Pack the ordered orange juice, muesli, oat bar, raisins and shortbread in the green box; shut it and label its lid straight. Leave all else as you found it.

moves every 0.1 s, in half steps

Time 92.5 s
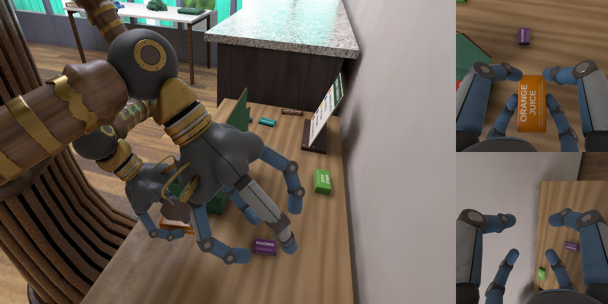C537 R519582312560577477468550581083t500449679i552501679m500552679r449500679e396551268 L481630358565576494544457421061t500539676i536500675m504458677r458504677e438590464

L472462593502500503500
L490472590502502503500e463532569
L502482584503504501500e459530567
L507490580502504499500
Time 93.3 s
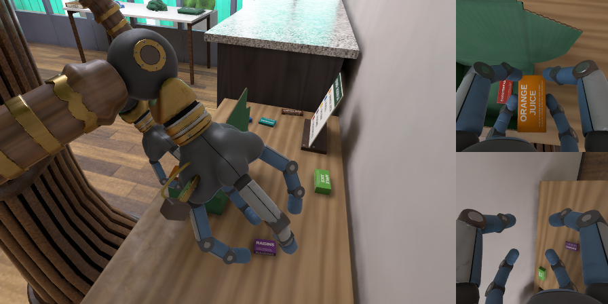C537 R519582312560576477468550581083t500449679i552501679m500552679r449500679e396551268 L484626393563577489539456419061t500539676i536500675m504458677r458504677e432596499

L533526586499508503500e562436610
L536542587498508504500e529452604
L534556576498506504500e500470588
L526566558499506503500e489482561
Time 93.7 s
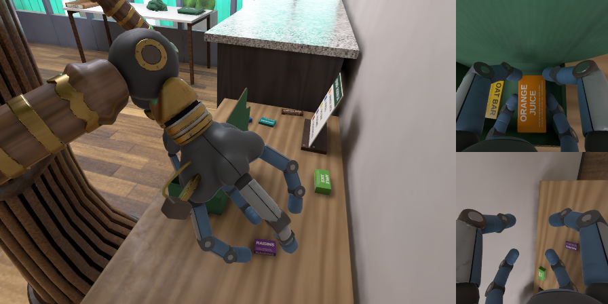C537 R520582313560576476468550581083t500449679i552501679m500552679r449500679e396551268 L492637410561577484535455418061t500539676i536500675m504458677r458504677e439586523

L516568537e487492538
L509564520501502502500e489502515
L503554508
L498538504
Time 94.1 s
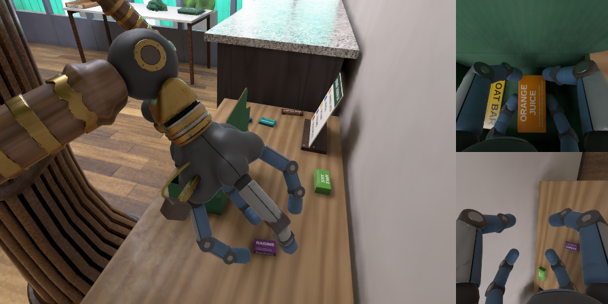C537 R519582312560577476468550581083t500449679i552501679m500552679r449500679e396551268 L494650413561578483534456417061t500539676i536500675m504458677r458504677e436585528

L497522502t500501500i501500500r506496498
Lt500506501i507500502m496500500r500496500
L501496502t500512502i514500503m496492501r492496501
L503490501t500514503i516500503m496488502r489496502
